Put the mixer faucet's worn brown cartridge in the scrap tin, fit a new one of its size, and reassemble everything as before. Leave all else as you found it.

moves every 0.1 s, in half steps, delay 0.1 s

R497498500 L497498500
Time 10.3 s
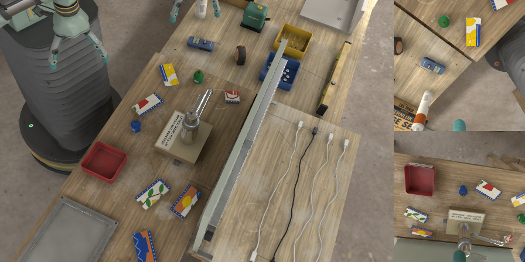C558 R434708439500600500571500570142t500418647i571541647m429541647e371671416 L514706490500600500429500429142t500582647i571459647m429459647e493664556

B503499503
B512498509
B524495519
B536493528
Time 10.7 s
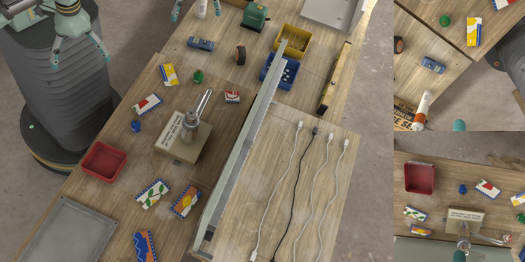C558 R436707439500600500570500572142t500418647i571541647m429541647e373671415 L515705491500600500430500428142t500582647i571459647m429459647e494664555

L506504492 B544492534
B548491537
B548491538
B545492536
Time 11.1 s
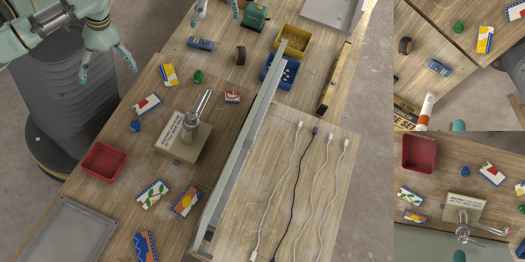C558 R457708429499600501563500578142t500418647i571541647m429541647e393671402 L531706488499600501437500422142t500582647i571459647m429459647e501664551

B538493530
B528495522
B516497513
hold
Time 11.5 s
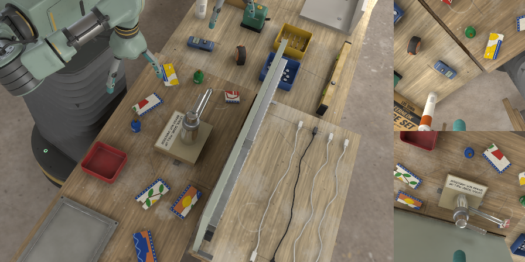C558 R472708424500600500557500582142t500418647i571541647m429541647e413670391 L542706489500600500444500417142t500582647i571459647m429459647e508664551

hold
hold
hold
hold
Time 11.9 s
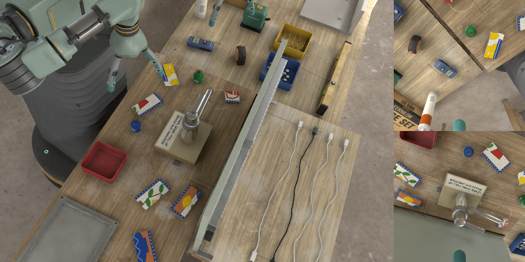C558 R472707425500600500556500583142t500418647i571541647m429541647e415670390 L541705491500600500444500417142t500582647i571459647m429459647e509664551

hold
hold
hold
hold
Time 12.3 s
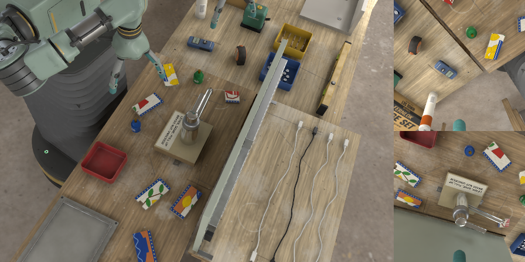C558 R473708424500600500556500583142t500418647i571541647m429541647e416671390 L542706490500600500444500417142t500582647i571459647m429459647e509664550

hold
hold
hold
R490512503t500504500i497498500m503498500 L491498481t500496500i496502500m504502500
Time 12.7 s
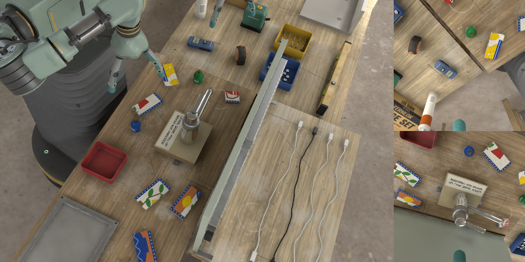C558 R472708425500600500556500583142t500418647i571541647m429541647e415671390 L541706490500600500444500417142t500582647i571459647m429459647e509664550

R482528504t500512500i490494500m510494500 L483498463500498500500t500488500i489506500m511506500
R478554506i490494500m510494500 L473498435500496500500t500488500i490506500m510506500
R480574503t500510499i491495499m509495499 L468500419501494498500t500490500i491506500m509506500
R484588501t500506500i491495500m509495500 L466502408501494498500t500494500i491506500m509506500
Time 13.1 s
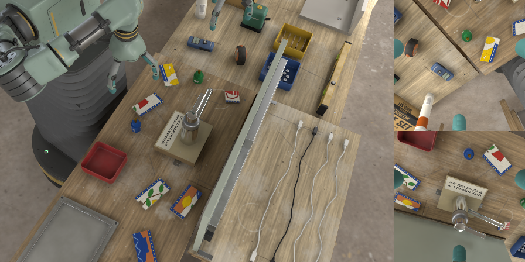C558 R470713425500600500556500583124t500430647i561535647m439535647e415673388 L539706483499600500445500417124t500570647i561465647m439465647e509664546

R489592502t500505500i490495500m510495500 L466506405498494499500t500495500i490505500m510506500
R492592501t500505500i490494500m510494500 L466508405498494499500t500495500i490505500m510505500
R493592502t500506500i490494500m510494500 L464510407498494499500t500494500i490505500m510505500
R495588504t500508500i490494500m510494500 L464514407500494500500t500493500i490506500m510505500
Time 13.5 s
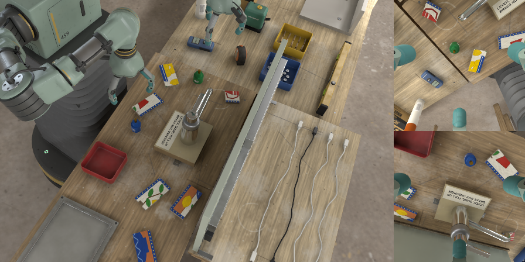C558 R469729425500600500556500583102t500437647i549529647m451529647e416684382 L534707467500600500448500415102t500563647i549471647m451472647e508664533

R495582504t500508500i490494500m510494500 L466516408500494500500t500492500i490506500m510506500
R496564502t500509500i496498500m504498500 L466522408500494500500t500491500i490506500m510506500
R497544500t500509500i496498500m504498500 L466526411498494499500t500491500i490506500m510506500
R499522502t500509500 L467532414498494499500t500491500i490506500m510506500
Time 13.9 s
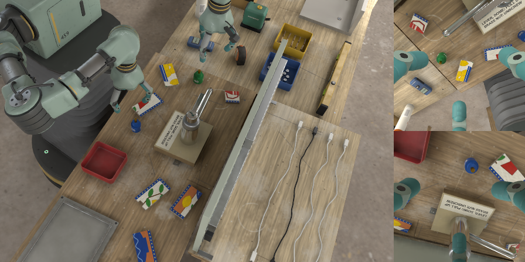C558 R469743425500600500556500583081t500447647i540523647m460523647e417694380 L529710451500600501451501413077t500553647i538478647m462478647e505666518

Rt500499500i497498500m503498500 L467536416498494499500t500490500i495503500m505503500
Rt500510498i484491496m516491496 L469544420500494500500t500488500i496503500m504503500
Rt500504500i499500500m501500500 L470552423499494502500t500488500
Rt500512499i490494498m510494498 L473562428499494502500t500490497i485508495m515508495
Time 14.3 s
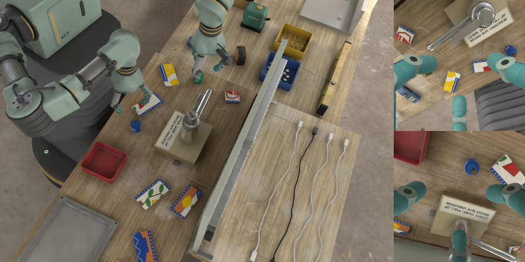C558 R469745425500600500556500583062t500456646i531518645m469518645e417697379 L524717437500600501454501411057t500540647i530483647m470483647e501671504

Rt500499500i507504501m493504501 L476570435498494499500t500497500i499500500m501500500
L479578447498494499500t500499500
Rt500496501 L482582460498494499500
Rt500498501 L487586473500494500500
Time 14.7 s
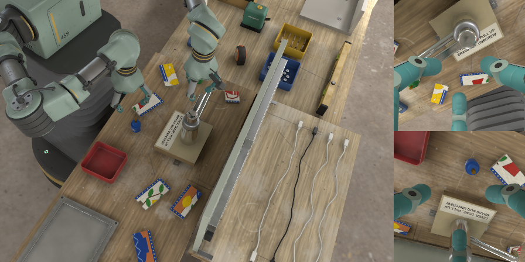C558 R469745425500600500556500583067t500457646i535521646m465521646e417697379 L520729425500600500457500409048t500534646i527484647m473484647e498679493

L491584481500494500500
L494568491
L497550498
L498524503
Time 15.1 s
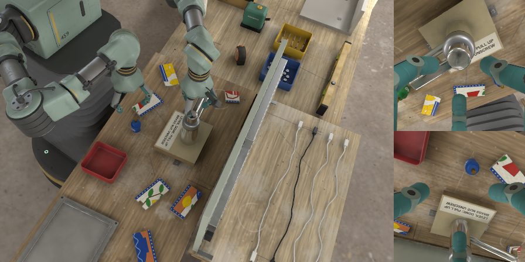C558 R469745425500600500556500583071t500456647i537522646m463522646e417696379 L519743421500600501460501408050t500533646i529483647m471483647e500687490

L498510506
hold
hold
hold
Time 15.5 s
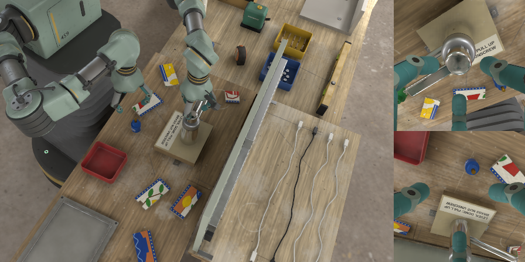C558 R469745425500600500556500583071t500456647i537522646m463522646e417696379 L518745421500600500460500408050t500533646i529483647m471483647e501689490

hold
hold
R499496504 L498496506
L497496508
hold
L498496506
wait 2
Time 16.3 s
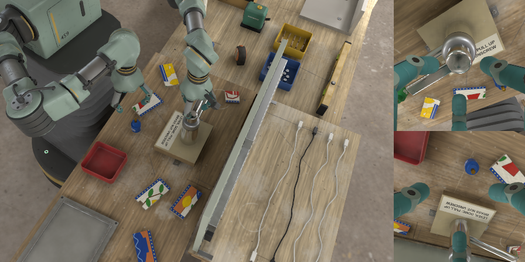C558 R469744426500600500556500583071t500456647i537522646m463522646e418696379 L518745422500600500460500408050t500533646i529483647m471483647e501688491

L498514503
L499530504
R498498503 L499548504
L499552504t500496500i496503500m504503500
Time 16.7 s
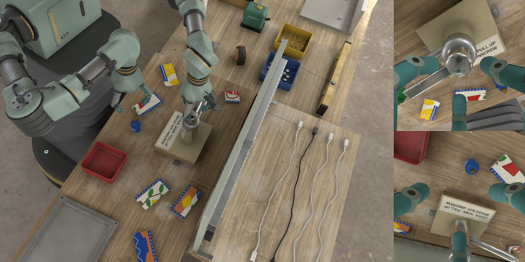C558 R469744426500600500556500583071t500456647i537522646m463522646e418696379 L518748422500600501460501408050t500533646i529483647m471483647e502689491

L499546504i495503500m505503500
L498534503t500495500i495503500m505503500
L498518503t500496501i495503500m505503500
Lt500496500i495503500m505503500
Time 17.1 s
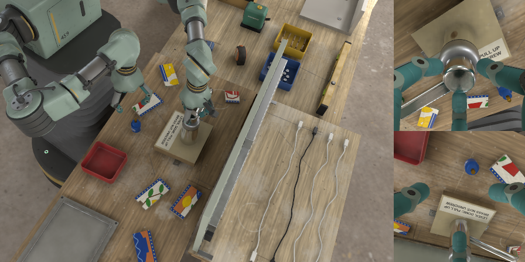C558 R469745426500600500556500583071t500456647i537522646m463522646e417696379 L519756422500600501460501408040t500529646i524486647m476486647e504694491

Lt500495500i495503500m502501500
Lt500494499i499501499m501500499
Lt500497500
Lt500488495i483510492m518510492
L499498504t500477488i468518480m533519480
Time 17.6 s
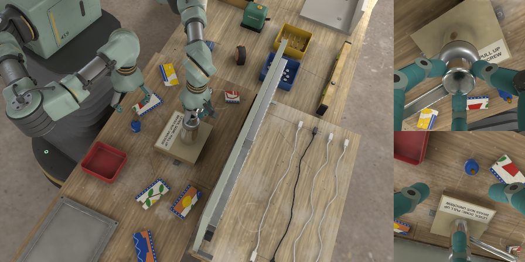C558 R468745426500600500556500583071t500456647i537522646m463522646e417696379 L518756422500600500460500408035t500524647i522487647m477486647e504695491

Lt500468481i460523468m541524468
Lt500469481
L498492506i462522470
L498480506
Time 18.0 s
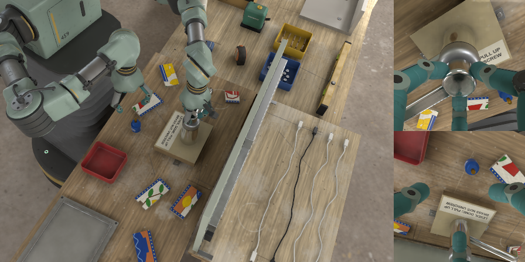C558 R469745425500600500556500583071t500456647i537522646m463522646e417696379 L519757422500600500460500408029t500522645i518489646m479488646e504695491

L498466506
L496450505
L498450503
L498456503
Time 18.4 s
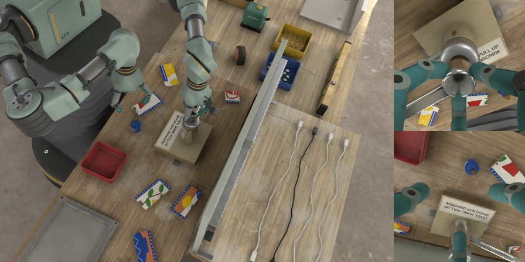C558 R468744426500600500556500583071t500456647i537522646m463522646e417696379 L519751422500600500460500408029t500521645i519490646m479487646e503693491

L499464502
L498476503
hold
hold
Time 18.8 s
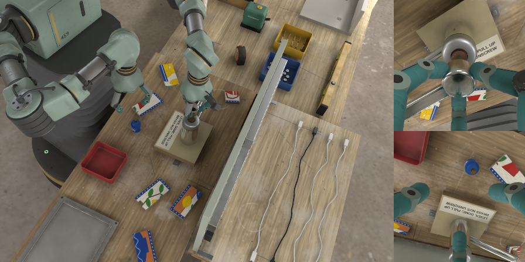C558 R469745426500600500556500583071t500456647i537522646m463522646e417696379 L519746422500600500460500408029t500521645i519490646m479487646e501689491

hold
L496498522500506500500t500473484i464519473m537522472
L492498544500514500500t500478489i470515480m531519480
L490502574498526499500t500483492i475512486m525516486
L485504598498536499500t500486494i479510489m522514489e561494599
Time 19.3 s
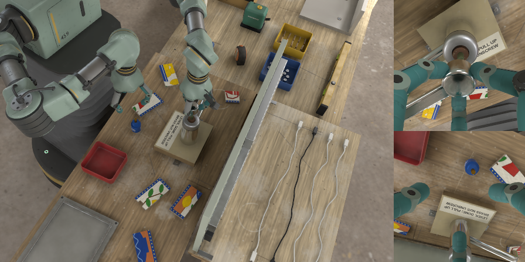C558 R468745425500600500556500583071t500456647i537522646m463522646e417696379 L518746424500600501458501409029t500522645i519489646m479487646e503688493

R499496504 L483512614500544500500t500488495i481508491m520512490
L481520620502546501500t500489495i484507492m518510491
L481532617502548501500t500490496i485506493m517509492
R502498501 L481542613500548503500t500491496i486506494m516508493
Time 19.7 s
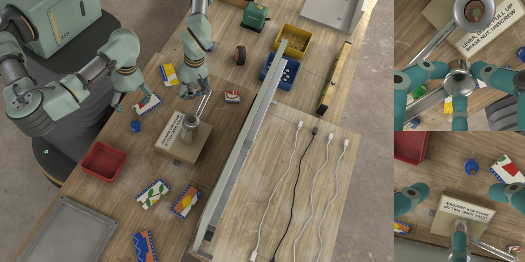C558 R469744426500600500556500583071t500456647i537522646m463522646e417696379 L516748441501600500438501421030t500523646i519489646m478488647e513687512

R517498500 L483556604500548500500i487505494m515508493
R538498498 L483568597502548501500t500491497i487505495m515508494
R574498497 L484580585502548501500t500492497i488505495m514507494
R604498494 L488590573502548501500
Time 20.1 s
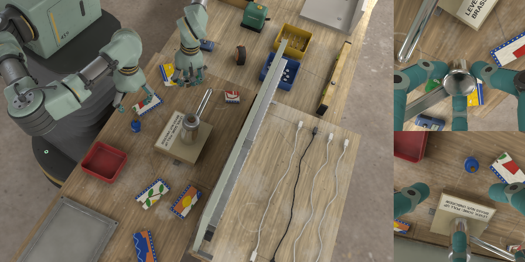C558 R471744426500600500556500583071t500456647i537522646m463522646e419696380 L513757459501600500419500442031t500523646i519489646m478488647e520691529

R625500492 L490602557500546500500
R635504492 L494608542500546500500i488504495
R638506492 L494610528500546500500
R636508491 L494606518500542500500
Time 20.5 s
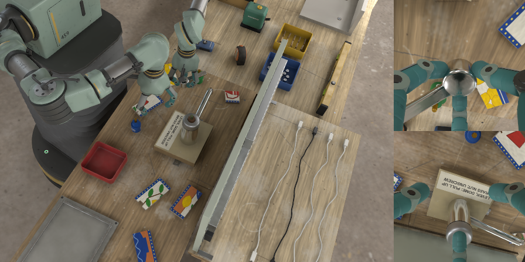C558 R490745424499600500556500583071t500456647i537522646m463522646e430695389 L512774470500600500406500466031t500523646i519489646m478488647e523699537

R626514491 L496590509500530500500
R612522493 L496570505
R578542495 L497546500
R546562499 L497528500
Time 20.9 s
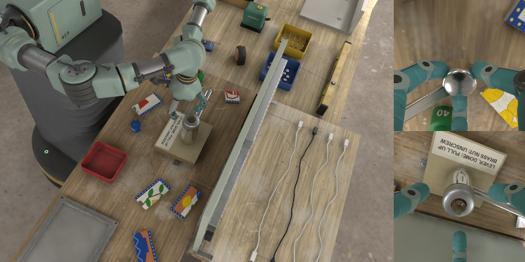C558 R512747423499600501556500583071t500456647i537522646m463522646e445695404 L511790472500600500401500485031t500523646i519489646m478488647e525709537

R516574499 L496514499
R503574500t500505500i497498501m503498501 Lt500494498i491503497m510505496
R496558499i496498501m504498501 Lt500498499i497501499m504502499
R496542499t500505500i496497500m504497500 Lt500501500i501500500m499500500
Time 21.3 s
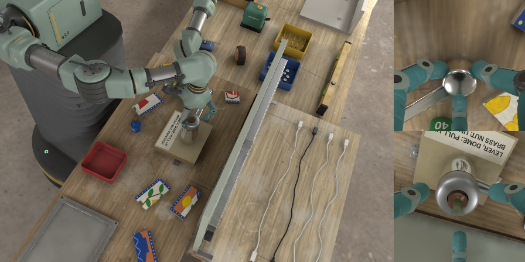C558 R519759423499600500556500583069t500457647i537522646m463522646e450703408 L511795472500600500401500485031t500523646i519489647m478488647e525712537

R497522500t500506500i495497500m505497500 L499496502t500502500i501499500m498499500
Rt500506500i495497500m505497500 L499494502t500503500i502498500m497499500
Rt500501500i495497500m505497500 Lt500504500i503498500m497498500
Ri499500500m505497500 Lt500512500i511494499m491495499
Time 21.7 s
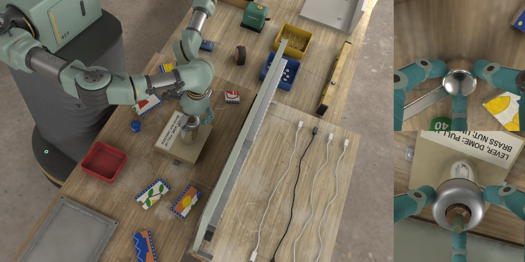C558 R519764422500600500556500583057t500463647i532518647m469518647e450706407 L511795472500600500401500485036t500526646i522487647m476486647e525711537

Rt500502499i499499499m501499499 Lt500512500i512493499m490494499
Rt500507498i495497498m505498498 Lt500509500
Rt500510498i490494497m508496497 Li505497500
Rt500512497i487493496m511494496 Lm499499500
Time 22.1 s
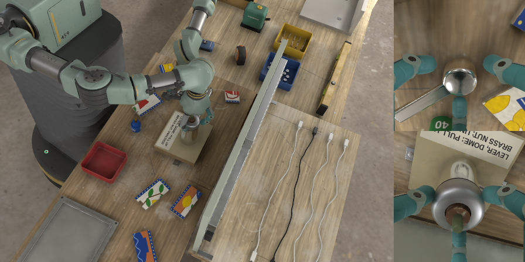C558 R519764422500600500556500583055t500463647i531518647m471517646e450706408 L511794472500600500401500485060t500538646i532481646m467481646e525711537

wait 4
L497498498
L495498496
hold
hold
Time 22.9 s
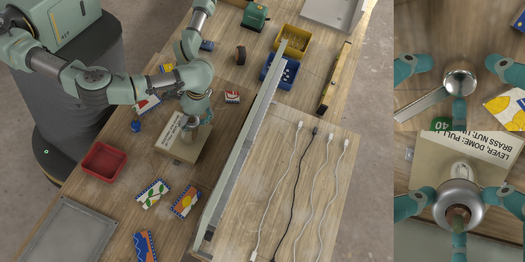C558 R519764422500600500556500583053t500464647i530517646m471516646e450706408 L511794472500600500401500485063t500539646i534480646m465480646e525711537

hold
Rt500514496i485490495m514492495
R497494500t500523492i474484488m524486489
R497482500t500530488i466480481m533481482
R497462500i466480481 L497494500
R496432502 L497478500
R493406500i465480481 L497454500
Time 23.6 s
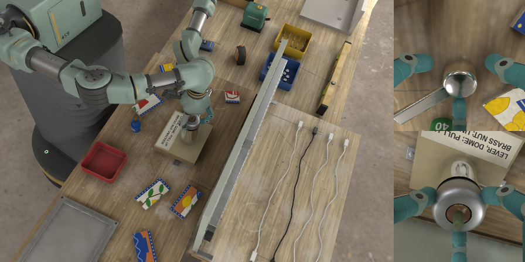C558 R519762422500600500556500583051t500465646i530516646m473516646e450706408 L511794471500600500401500485063t500539646i534480646m465480646e525711536

R483400493t500529488 L497422500500502500500
R467402478 L498394499500504500500
R439420458 L499372492500508500500
R412440438 L500364483500510500500
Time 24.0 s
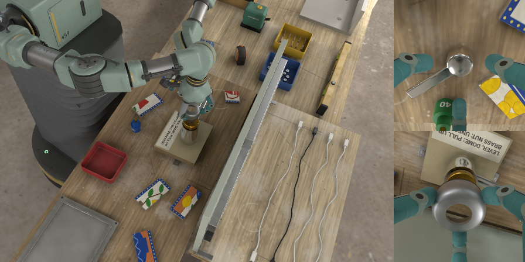C558 R516746421500600500556500583051t500465646i530517646m472516646e448695408 L511782472500600500401500487063t500539646i534480646m466480646e524705538

R394466425 L501362468500510500500
R386488419e405502400 L503368452500510500500
R390520424 L506384428500512500500
R399548431 L512404407500512500500
